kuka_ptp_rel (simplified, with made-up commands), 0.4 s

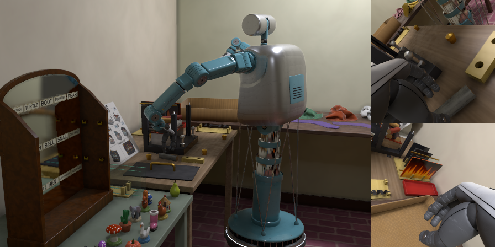R joints 78 53 -46 80 96 -87 -37, 542 -316 352, 0 0 -100, 50 87 0, 18, tips 15 30 124, 24 63 125, 6 63 125. L joints 75 81 -126 53 160 -72 -144, 255 589 54, 0 0 -100, -10 99 0, 41, tips 15 -19 125, 24 -75 126, 6 -75 126. Torso joints 326. Base. Camera -1096 2126 644, 61 -76 -22, -78 -63 0

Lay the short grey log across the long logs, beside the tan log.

R: GRIP(17.8)
L: PTP_REL {A1 -9.69, A2 -4.45, A3 4.74, A4 -6.03, A5 4.73, A6 -0.24, A7 -3.53}
L: GRIP(29.8)
L: SET_thumb({thumb_x 0.4, thumb_y -6.0, thumb_z -0.5})
L: SET_index({index_x 0.0, index_y 4.2, index_z -0.6})
L: SET_middle({middle_x -0.8, middle_y 2.9, middle_z -0.6})
